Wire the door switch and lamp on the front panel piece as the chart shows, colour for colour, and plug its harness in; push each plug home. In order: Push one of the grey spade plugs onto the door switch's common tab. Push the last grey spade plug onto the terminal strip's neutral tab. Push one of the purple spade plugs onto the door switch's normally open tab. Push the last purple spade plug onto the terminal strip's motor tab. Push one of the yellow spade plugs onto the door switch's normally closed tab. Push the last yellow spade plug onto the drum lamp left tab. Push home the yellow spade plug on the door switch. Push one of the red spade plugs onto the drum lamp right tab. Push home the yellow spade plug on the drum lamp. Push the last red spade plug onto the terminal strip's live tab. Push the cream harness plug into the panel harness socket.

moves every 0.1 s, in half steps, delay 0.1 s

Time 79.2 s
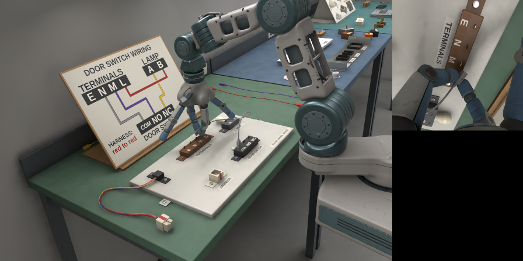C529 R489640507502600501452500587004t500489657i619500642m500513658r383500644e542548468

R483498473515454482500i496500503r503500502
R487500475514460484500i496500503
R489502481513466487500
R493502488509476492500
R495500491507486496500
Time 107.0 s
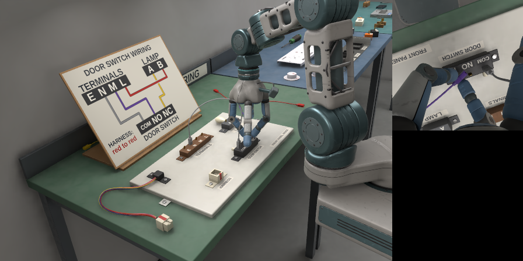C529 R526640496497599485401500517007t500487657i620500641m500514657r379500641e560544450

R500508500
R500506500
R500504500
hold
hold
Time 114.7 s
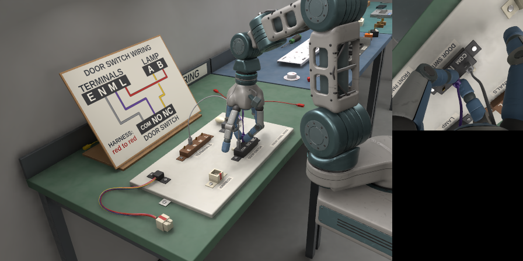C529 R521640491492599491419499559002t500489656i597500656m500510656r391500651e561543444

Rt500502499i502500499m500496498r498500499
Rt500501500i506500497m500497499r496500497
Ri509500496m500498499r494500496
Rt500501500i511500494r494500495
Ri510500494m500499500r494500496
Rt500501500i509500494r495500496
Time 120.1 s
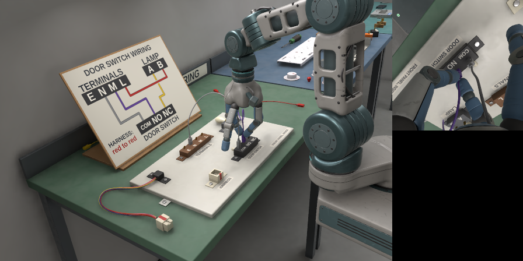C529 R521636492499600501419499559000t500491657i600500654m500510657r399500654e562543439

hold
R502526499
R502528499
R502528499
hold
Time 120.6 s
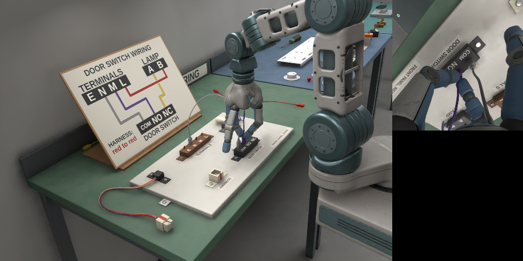C529 R521637492499600500419499559000t500491658i598500656m500510657r402500656e562543440

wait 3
R499522498
R499524498
hold
hold
R499510498
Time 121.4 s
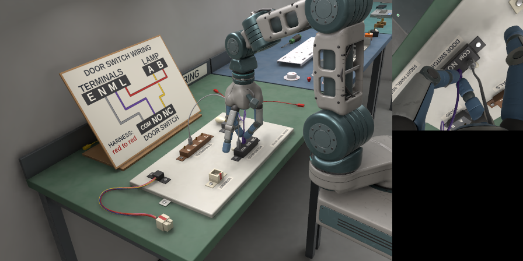C529 R521638492499600501419499559000t500491658i598500656m500510657r402500656e562543440

R500498500
R500496500
R500496500
R500500500
R500504500t500519488i499500500m500472481r501500500
hold
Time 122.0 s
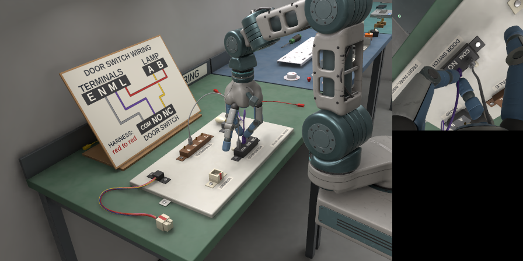C529 R521637492500600500419500559000t500491658i598500656m500510658r402500656e562543440

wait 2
Rt500512492i507500497m500480487r493500497
Rt500499497i518500490m500497495r482500490
Rt500491499i521500487m500509499r479500487
Rt500489500i517500489m500511500r483500488
Rt500490501i512500490m500511501r488500490
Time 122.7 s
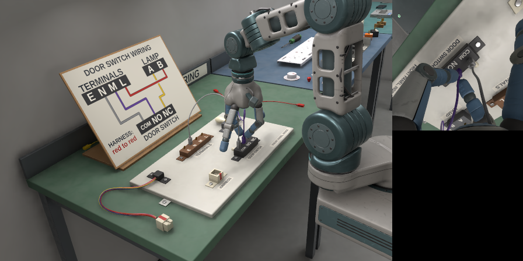C529 R521637492500600500419500559007t500486656i614500646m500513656r386500646e562543440

Rt500496501i508500493m500505501r492500493
hold
hold
Rt500501500
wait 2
R500490500
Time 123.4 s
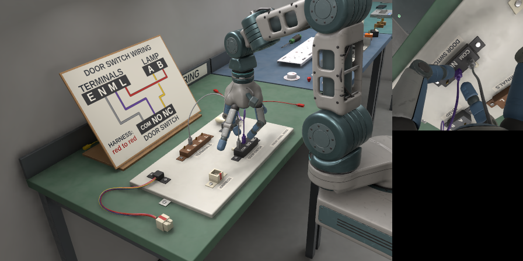C529 R521637492500600500419500559021t500480657i624500638m500520657r376500638e562543440

R500476500e500502488
R500454500
R502436499
R501416502
R499398503
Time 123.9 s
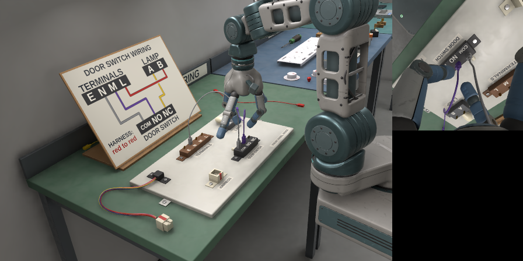C529 R522626492500600500419500559020t500480657i624500638m500520657r376500638e564543436

R498382501
R499376503
R501376513499502498500
R502386529499508498500
R501428572497522499500
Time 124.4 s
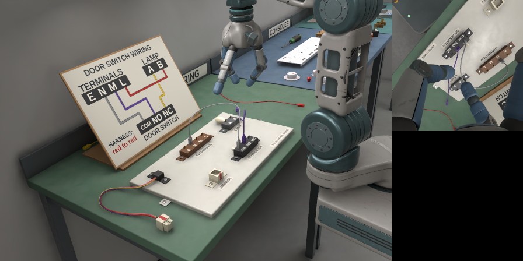C529 R522594493500600501420500560020t500480657i624500638m500520657r376500638e566542436

R501472609498536501500
R503498632498552501500
R504504631500566500500
R503504617500584500500
R504504603500598500500
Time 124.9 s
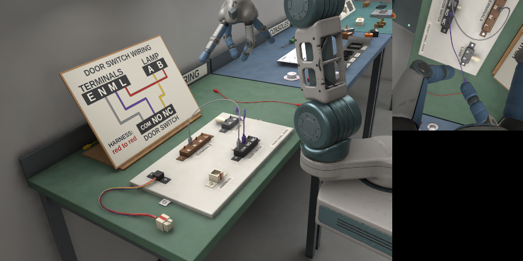C529 R522587522500600499454501589020t500481657i624500638m500520657r376500638e557544460

R504504587502604499500e478526579
R502504576503604501500
R500502570503604501500
R503502571501604502500
R504510572501606502500
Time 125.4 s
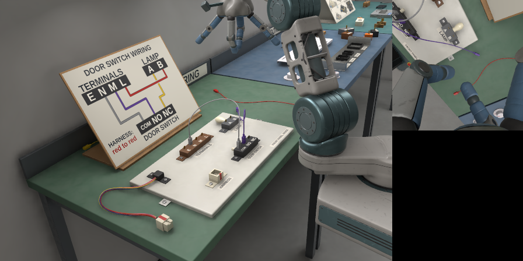C529 R523588544500600500546500589020t500481657i624500638m500520657r376500638e551551482

R501522567500604500500
R501554556499600498500e492532545
R502588546497594499500e492530521
R501610532497570499500e491528505
R501622525497540499500
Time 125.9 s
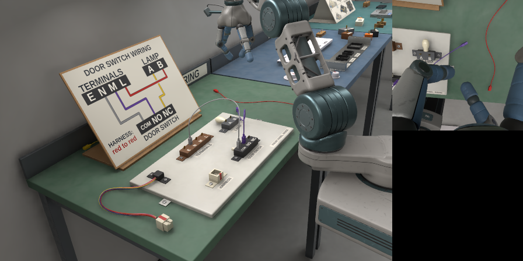C529 R523602559500600498598500519020t500481657i624500638m500520657r376500638e549559497

R500624519498518501500
R499618510500506500500
R499604503
R503590501
R502572499
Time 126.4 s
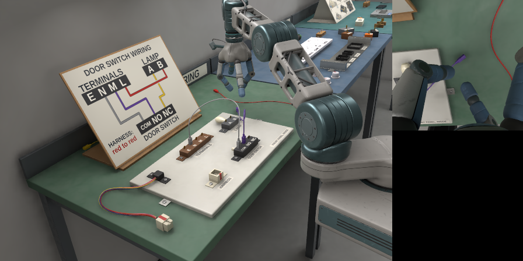C529 R523632563500600496600501506020t500481657i624500638m500520657r376500638e543574498

R499556498
R500538500
R502524499
hold
R500502500
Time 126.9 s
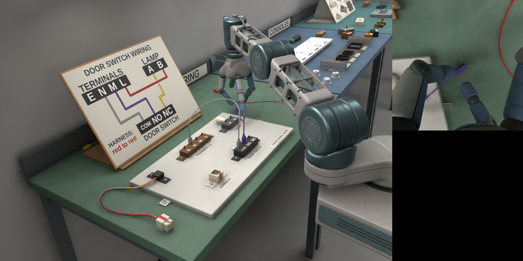C529 R523643562500600496600500506020t500481657i624500638m500520657r376500638e542587497

hold
R500502500
R499500498
R500490500e500490500
R500474500e500474500
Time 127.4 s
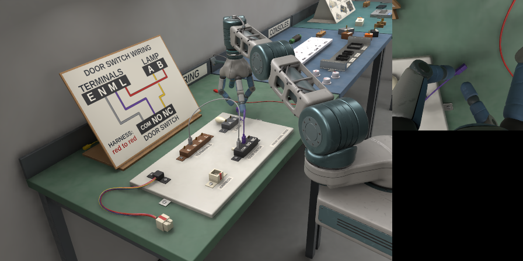C529 R523643562500600496600500506020t500481657i624500638m500520657r376500638e542587497

R500462500e502464499
R500464500e502462499
R500474500e500474500
R500490500
hold
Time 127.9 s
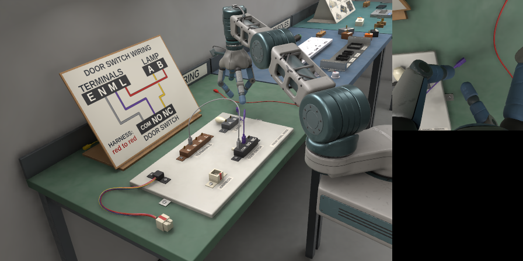C529 R523635562500600496600500506020t500481657i624500638m500520657r376500638e542579497

hold
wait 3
R499498503
R497496507499502498500
R495494510
R493492516499502498500
